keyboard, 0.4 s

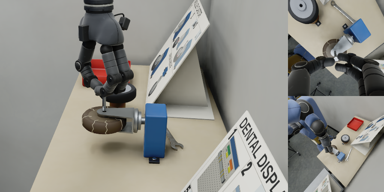R -76 349 836, 5 100 -5, 71 -7 -70, 2, tips 0 -14 158, 15 12 160, -15 8 158. Base. Camera 494, 2 39 92, 100 -4 0

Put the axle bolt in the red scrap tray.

> r16 x2
